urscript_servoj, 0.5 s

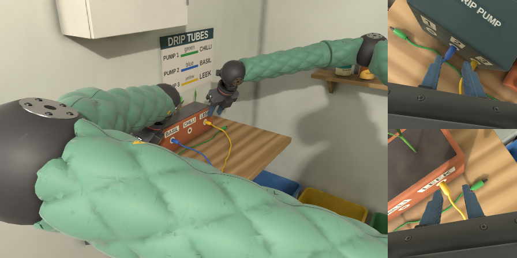R joints 111 47 -110 104 73 -74 -101, 877 -271 96, 48 -16 -86, -32 -95 0, 34. L joints 116 35 -115 104 -103 75 94, 858 149 97, 45 20 -87, 41 -91 0, 34. Torso joints 512. Base. Camera 236 611 541, 58 -69 -43, -76 -65 0
servoj([1.9386, 0.8214, -1.9221, 1.8142, 1.2658, -1.2964, -1.7678]) # right
rq_move(176) # right
servoj([2.0174, 0.6051, -2.0157, 1.8140, -1.7920, 1.3164, 1.6461]) # left
rq_move(176) # left
set_torso([0.512])
set_base([0.000, 0.000, 0.0000])

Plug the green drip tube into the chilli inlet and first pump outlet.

servoj([1.9464, 0.7829, -1.9309, 1.7951, 1.2765, -1.4712, -1.4429]) # right
rq_move(125) # right
servoj([2.0352, 0.6309, -2.0410, 1.8072, -1.7510, 1.4713, 1.9277]) # left
rq_move(74) # left
set_base([0.000, 0.000, 0.0001])
